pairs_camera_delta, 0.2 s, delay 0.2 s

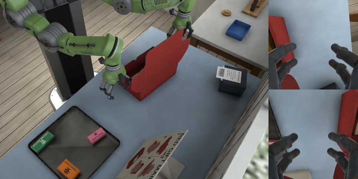R -79 1 1059, 0 60 80, 72 -56 41, 59, tips 18 -38 146, 18 38 147, -18 38 147, -18 -38 147. L 228 -254 1254, -1 60 80, 82 -45 34, 68, tips 19 42 147, 18 -41 147, -18 -42 147, -18 42 147. Base. Camera 976, 1 -60 -80

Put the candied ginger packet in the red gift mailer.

R: position x=-68 y=+92 z=-65 rotation rx=-0.3 ry=-2.1 rz=-1.9 grip=+1 thumb thumb_x=+0 thumb_y=+0 thumb_z=+0 index index_x=+0 index_y=+0 index_z=+0 middle middle_x=+0 middle_y=+0 middle_z=+0 ring ring_x=+0 ring_y=+0 ring_z=+0 | L: position x=+0 y=+1 z=+0 rotation rx=+0.1 ry=+0.0 rz=+0.0 grip=+1 thumb thumb_x=+0 thumb_y=+0 thumb_z=+0 index index_x=+0 index_y=+0 index_z=+0 middle middle_x=+0 middle_y=+0 middle_z=+0 ring ring_x=+0 ring_y=+0 ring_z=+0 | base forward=+0 left=+0 turn_left=+0.0
